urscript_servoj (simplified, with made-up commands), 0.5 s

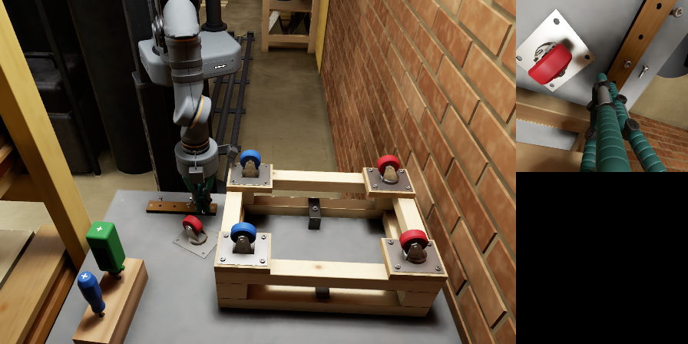R joints 11 0 47 122 -4 12 36, 520 -91 37, 0 0 -100, -76 -65 0, 9. Torso joints 749. Base. Camera 1233 -269 775, -69 33 -65, 42 91 1
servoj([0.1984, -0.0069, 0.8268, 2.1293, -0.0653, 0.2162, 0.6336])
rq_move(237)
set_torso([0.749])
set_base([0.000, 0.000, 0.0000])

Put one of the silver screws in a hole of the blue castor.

servoj([0.1886, 0.0078, 0.5259, 2.1086, -0.1490, 0.5974, 0.6699])
rq_move(255)
set_base([0.000, 0.000, -0.0001])
